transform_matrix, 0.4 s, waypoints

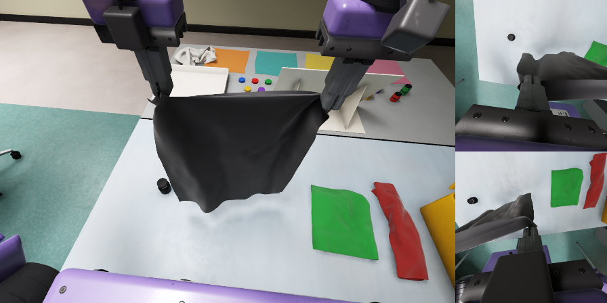R 373 -122 488, 0 1 -100, 0 -100 -1, 2. L 377 135 488, 0 0 -100, -1 -100 0, 3. Base. Head 6 54. Camera 122 7 683, 58 6 -81, 10 -100 0
right matrix: 1.000 -0.004 0.001 0.373 -0.004 -1.000 0.008 -0.122 0.001 -0.008 -1.000 0.488; gripper: 0.002
left matrix: 1.000 -0.013 0.000 0.377 -0.013 -1.000 -0.004 0.135 0.000 0.004 -1.000 0.488; gripper: 0.003
base: 0.000 0.000 0.000
head: 0.100 0.950

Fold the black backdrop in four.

right matrix: 1.000 -0.009 0.003 0.374 -0.009 -1.000 0.000 -0.120 0.003 0.000 -1.000 0.487
left matrix: 1.000 -0.018 0.000 0.377 -0.018 -1.000 0.003 0.134 0.000 -0.003 -1.000 0.488; gripper: 0.001
